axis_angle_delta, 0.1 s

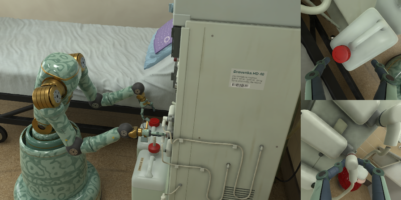R 600 -131 521, 100 -1 0, -1 -72 69, 14, tips 0 -11 95, 0 13 96. L 474 257 354, 35 3 -94, -55 -80 -23, 72, tips 0 42 96, 0 -41 97. Camera 701 -1324 1441, -12 84 -53, 99 15 3

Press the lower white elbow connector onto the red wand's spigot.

right position: -0.4 0.0 0.0; rotation: 0.73 0.37 0.57 0.1; gripper: 0.0; thumb: 0.0 3.2 -2.9; index: 0.0 -4.1 -4.8
left position: 0.0 0.0 0.0; gripper: 7.2; thumb: 0.0 0.1 0.0; index: 0.0 0.0 0.0
